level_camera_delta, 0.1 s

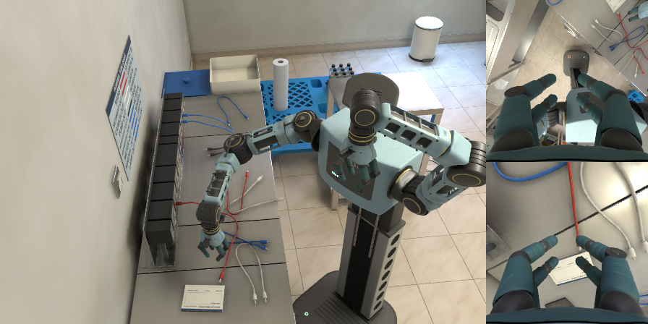R -179 1351 1016, 0 100 0, 91 0 -42, 25, tips 19 -21 131, 19 21 132, -19 21 131, -19 -22 131. L 244 825 841, 0 100 0, -64 0 77, 30, tips 19 23 131, 19 -23 131, -19 -23 132, -19 23 131. Base. Camera 2325, -4 67 75, 100 6 0

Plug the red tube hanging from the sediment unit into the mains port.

R520532487500479500500t500500500i500500500m500500500r500500500 L500500500500500500499m500500500r500500500
